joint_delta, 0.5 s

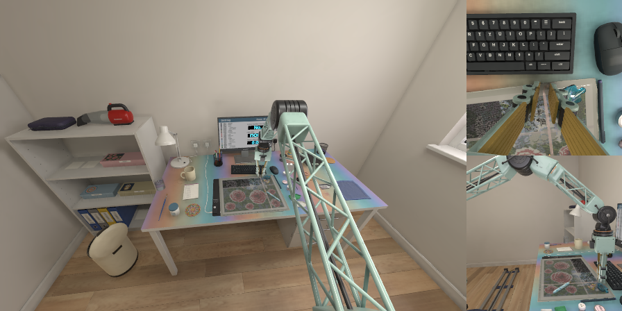R joints 7 67 65 0 47 8, 1017 -122 771, 0 0 -100, -25 -97 0, 20. Torso joints 156. Base. Camera 68 201 1605, 83 -9 -55, -10 -99 0

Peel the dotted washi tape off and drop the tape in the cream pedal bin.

R500501499500500505500
